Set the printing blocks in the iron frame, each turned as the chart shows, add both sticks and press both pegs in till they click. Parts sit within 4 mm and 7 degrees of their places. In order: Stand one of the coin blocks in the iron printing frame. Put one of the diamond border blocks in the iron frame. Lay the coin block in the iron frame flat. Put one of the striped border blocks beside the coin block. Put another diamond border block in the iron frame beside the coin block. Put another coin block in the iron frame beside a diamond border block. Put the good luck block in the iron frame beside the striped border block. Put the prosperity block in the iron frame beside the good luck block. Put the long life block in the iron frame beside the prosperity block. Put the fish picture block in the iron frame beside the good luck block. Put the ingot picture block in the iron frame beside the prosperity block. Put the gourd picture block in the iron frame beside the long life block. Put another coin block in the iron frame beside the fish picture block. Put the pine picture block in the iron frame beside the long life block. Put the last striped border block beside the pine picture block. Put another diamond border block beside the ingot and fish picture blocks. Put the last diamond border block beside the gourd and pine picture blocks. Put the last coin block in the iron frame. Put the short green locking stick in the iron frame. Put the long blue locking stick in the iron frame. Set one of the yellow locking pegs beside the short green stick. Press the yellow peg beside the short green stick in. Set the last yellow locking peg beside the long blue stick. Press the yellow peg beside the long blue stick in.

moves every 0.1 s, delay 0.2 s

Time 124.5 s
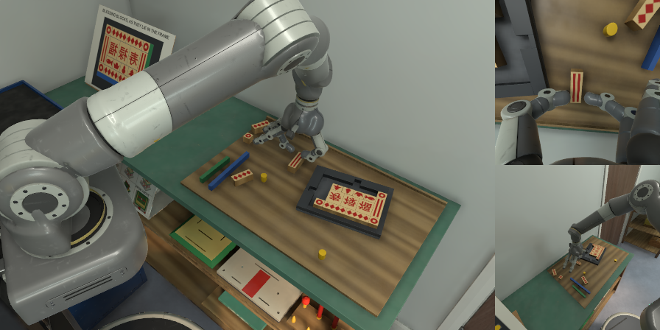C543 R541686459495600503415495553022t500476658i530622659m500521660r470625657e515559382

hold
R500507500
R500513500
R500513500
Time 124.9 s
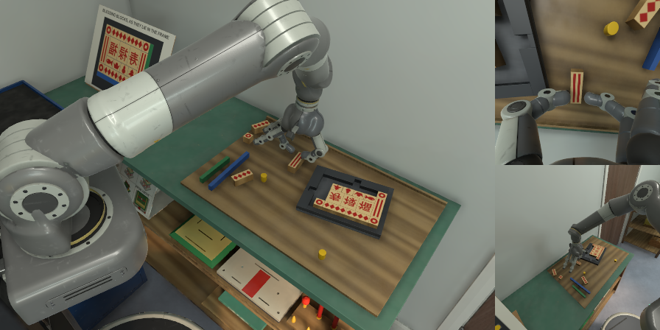C543 R541687459495600503416495553022t500476658i530622659m500521660r470625657e516560382

R499509500t500504500i500502498m500496500
R499504500t500505500m500495500
R500502500t500505500
Rt500504500i500503497m500496500
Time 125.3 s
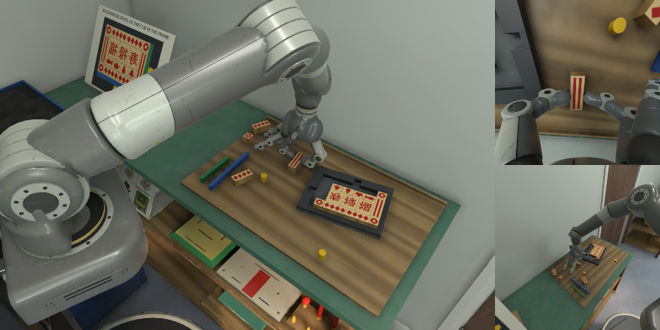C543 R541691459495600503416494553017t500479658i530622660m500519660r470625657e516563383

Rt500500499i500502498m500497499r500498501
Rt500500498i500499500m500496498r500494505
Ri500498502r500493506
Ri500498502r500493506
R500496500i500499501r500492506
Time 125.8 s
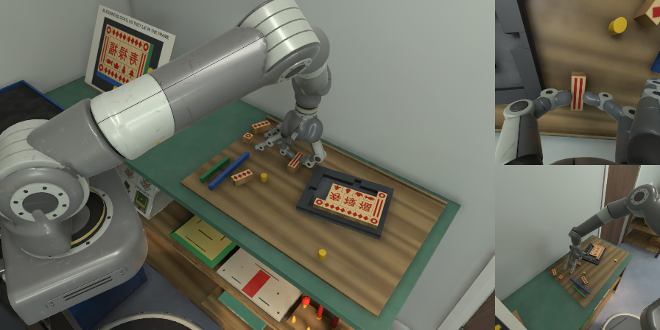C543 R541691459495600503416494553016t500479658i530618663m500518660r470621660e516563383

R500491500
R500484500t500502500i500499501r500494504
R500480498i500499501r500495503
R503480492500499500500
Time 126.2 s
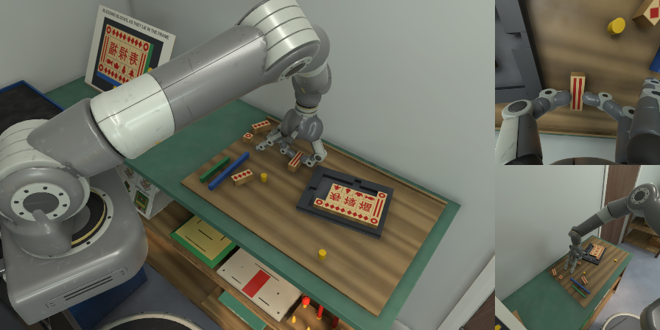C543 R541689459495600503416495553016t500478657i530616664m500518660r470613666e516560382

R508483484500498500500
R514489471500497500500
R519494460500496500500
R521498454500496501500
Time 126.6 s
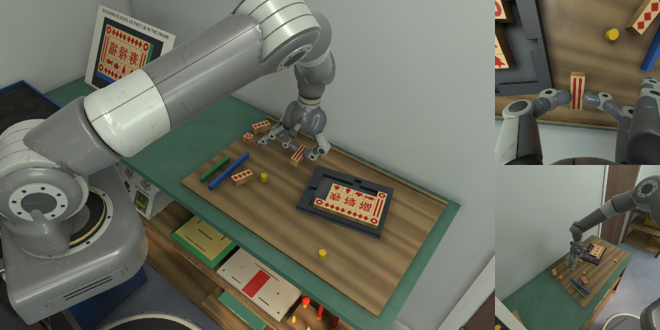C543 R544681454496600503414495551016t500478658i530615665m500518660r470609669e516554376

R521500456499496501500e507498468
R518503463499497500500
R513504471500498500500
R509502480500498500500
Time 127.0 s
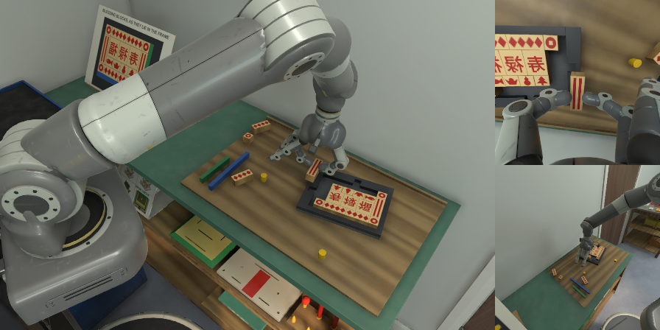C543 R553680435495600503411495546016t500478658i530615665m500518660r470609669e518552362

R505502488
R502503495
R501503499
R500502500
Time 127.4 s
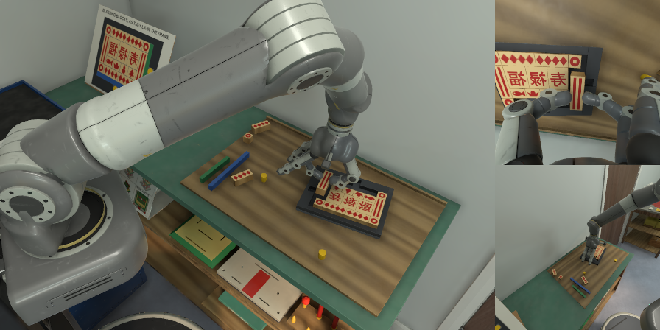C543 R557681427495600503410494544016t500479658i530615665m500518660r470609669e519552358

hold
hold
hold
R500506500
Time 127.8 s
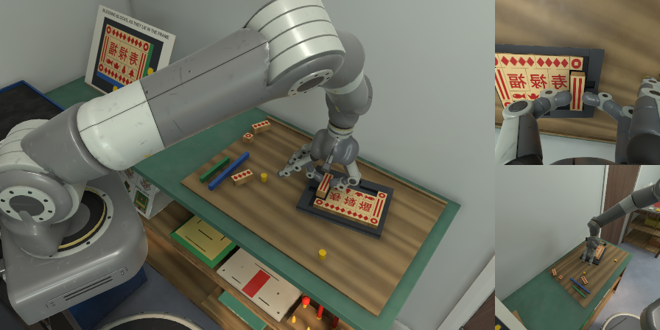C543 R557682427495600503410495544016t500479658i530615665m500518660r470609669e519552358

R500512500
R500513500
R500510499
R501507497
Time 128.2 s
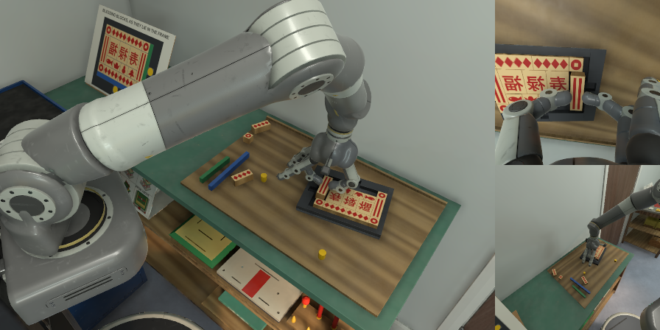C543 R557686427495600502410495544016t500479658i530615665m500518660r470609669e520555359

R502503497t500502499
R501500498t500501500m500499500
R500499499t500499500m500501500
Rt500497500m500502500
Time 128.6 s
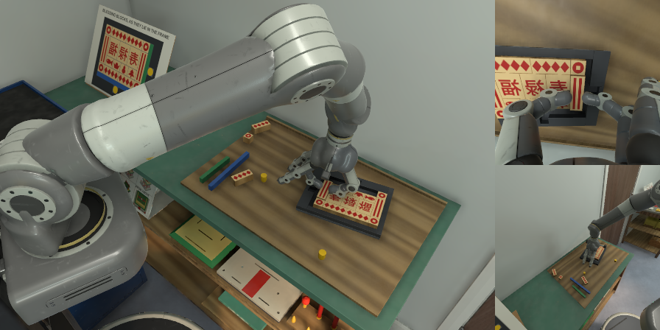C543 R557688426495600503410495544016t500479658i530615665m500518660r470609669e521556359

Rm500503500
Ri500504497m500503500r500506496
Ri500507495r500511493
R500499500i500506495r500512492
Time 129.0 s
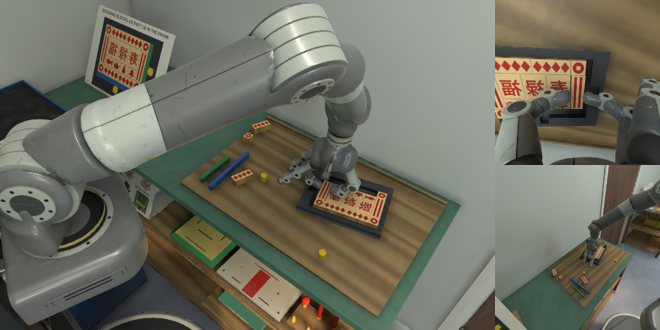C543 R557688426495600503410495544021t500476658i530615665m500520660r470610668e521556359

R500494500i500506494r500509493
R498489500i500505496r500505496
R492490502500502500500r500504497
R483494505500505500500i500502498
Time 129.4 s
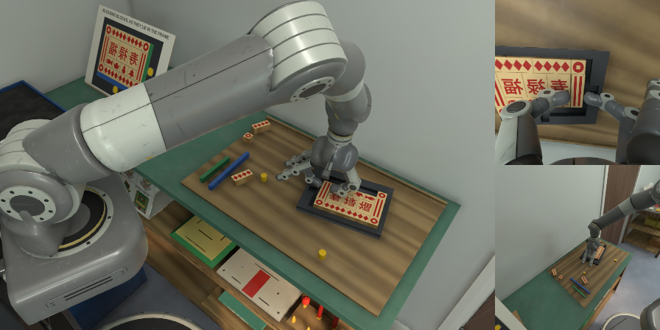C543 R557685426495600503410495544022t500476658i530622659m500521660r470621660e520554358

R470494510500509500500
R458493513499513500500
R451493515499514500500
R449496516500514500500
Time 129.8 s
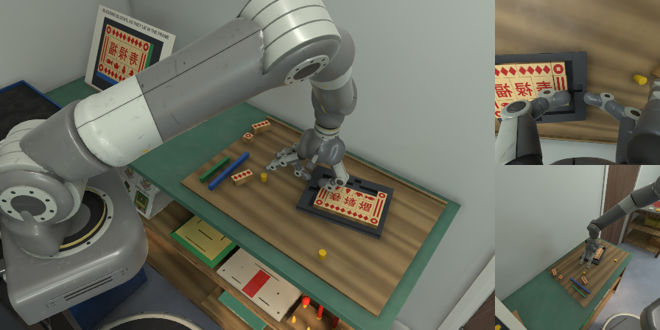C543 R544682430496600503417495556022t500476658i530624657m500521660r470624658e516547362

R449499516500515501500e486485517
R449501516500515501500
R451503516500515501500
R454505515500514500500
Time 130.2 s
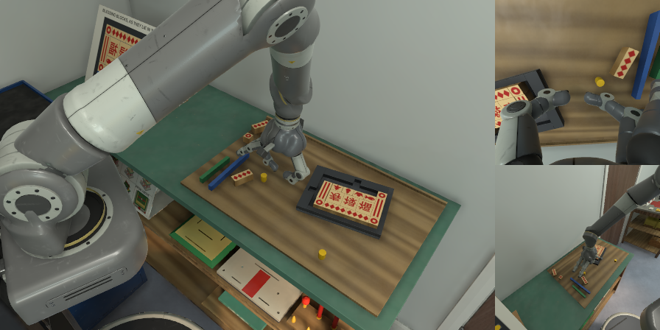C543 R522682437497600503432495573022t500476658i530624657m500521660r470624658e508539370

R461506512500511500500
R469506509500509501500
R479504506501506501500
R489503504501503500500
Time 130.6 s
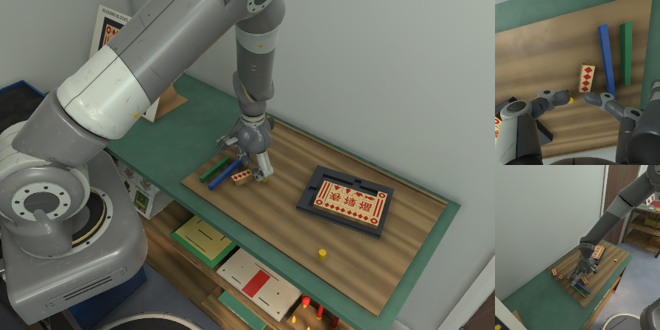C543 R504684442497600504447495585022t500476658i530624657m500521660r470624658e501535381

R495503502
R499504500
hold
hold
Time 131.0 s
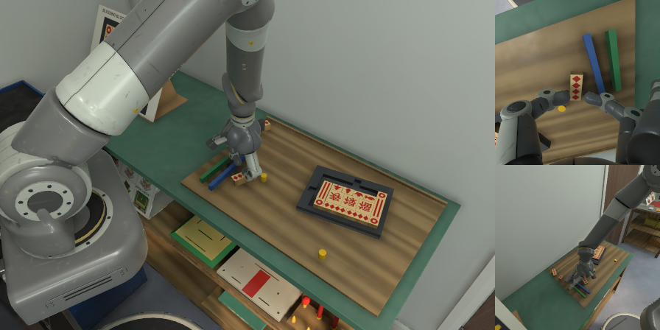C543 R501686443498600505450495586022t500476658i530624657m500521660r470624658e500535384

hold
R500506500
R500512500500501500500
R500513500
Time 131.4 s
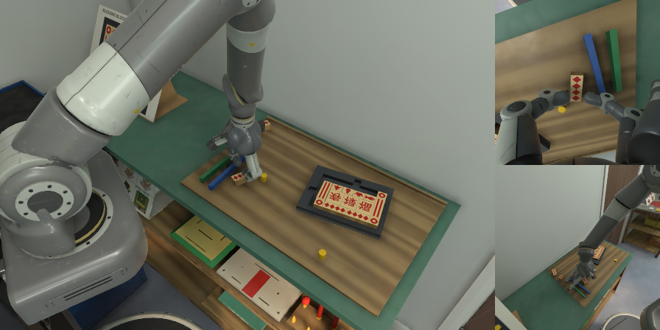C543 R501687443497600505449495586022t500476658i530624657m500521660r470624658e500536384

R499509500t500505500m500496500
R500505500m500495500
Rt500505500
Rt500500499m500499500
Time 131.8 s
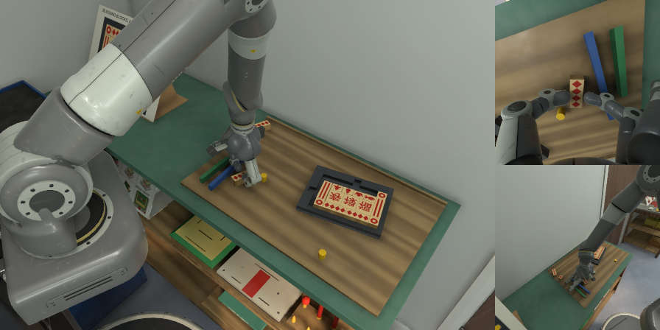C543 R501691443497600505450495587017t500479658i530624657m500519660r470624658e501539387

Rt500501498i500496504m500497498r500499501
R500501500i500494505r500496504
Rt500502499i500493506m500496498r500494505
R500499500i500492506r500494505
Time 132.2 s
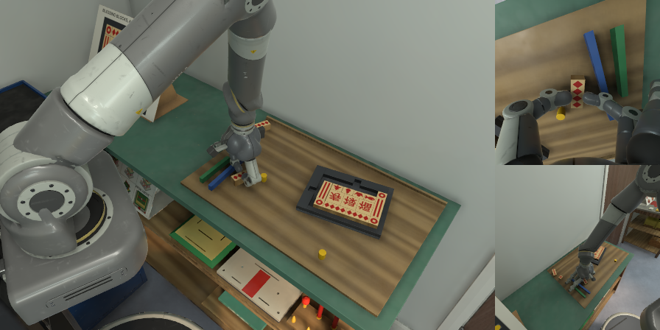C543 R501691443497600505450495587017t500479657i530622659m500518660r470622659e501539387

R500496500i500492506r500495504
R500491500i500492506m500497499r500496503
R500484499
R501480499i500496503r500498502
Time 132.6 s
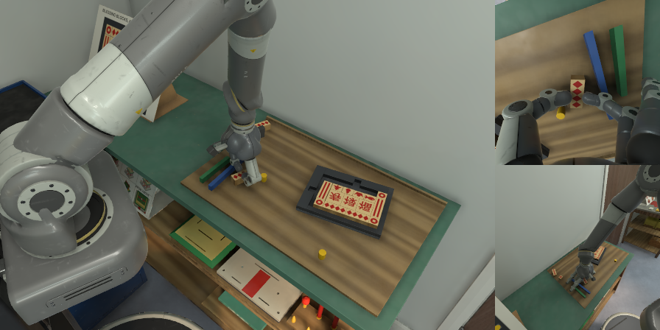C543 R501689443498600505450495587016t500478658i530612667m500518660r470616665e501538386

R509481498500503501500r500497502
R521484496499507500500
R539490492500513500500r500499500
R553495489500518500500i500500499r500499501
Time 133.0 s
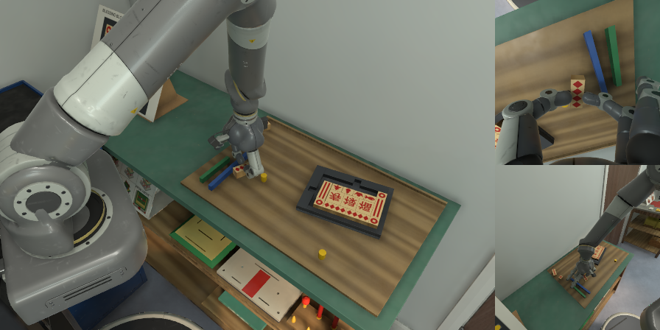C543 R505681442498600504455495589016t500479658i530609669m500518660r470612667e500533380

R561498487500520501500r500497501e519513480
R562499487500520501500i500499500r500497502e519515482
R563499487500521500500r500499500e516515487
R563499487500521499500r500499501e514516490
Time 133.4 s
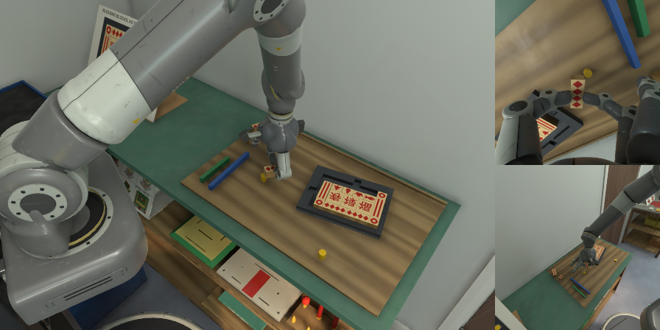C543 R531680437498600505482495598016t500479658i530608669m500518660r470609669e507538372

R562501487500521499500e514519492
R562501487500521499500
R561501488500520499500
R557502488500519499500
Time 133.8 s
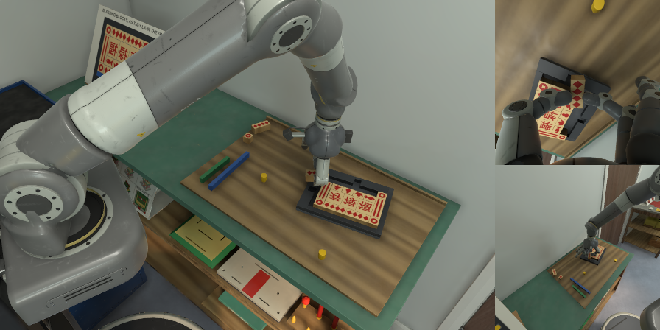C543 R559680432500600505515495599016t500479658i530607669m500518660r470608669e514546368

R548503490500516499500
R538502492500513499500
R526501495500509499500
R515501497500505499500
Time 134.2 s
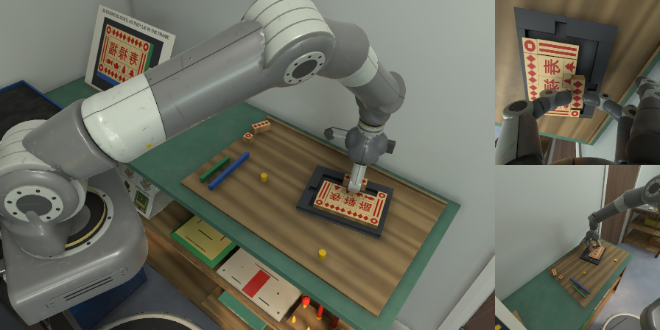C543 R581681427501600505540495592016t500479658i530607669m500518660r470608670e519557369

R507502499
R502503500
hold
hold
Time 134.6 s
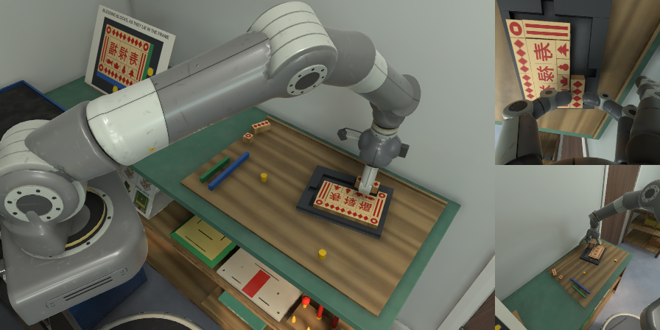C543 R585682427502600504544495590016t500479658i530607669m500518660r470608670e520560370

hold
R499506500
R499512500
R499514500
R500511499
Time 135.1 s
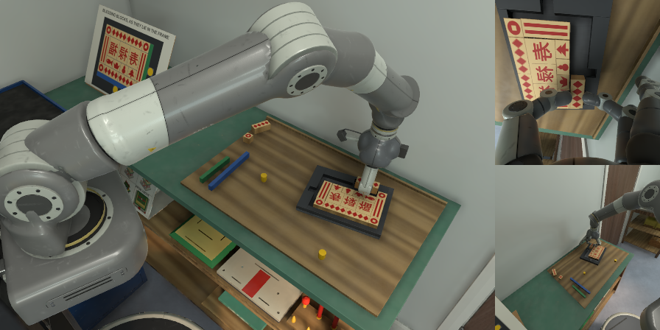C543 R585684427502600504544495590016t500479658i530607669m500518660r470608670e520561370

R500507498
R501503497t500501500
R501500497m500499500
Rt500499500m500501500
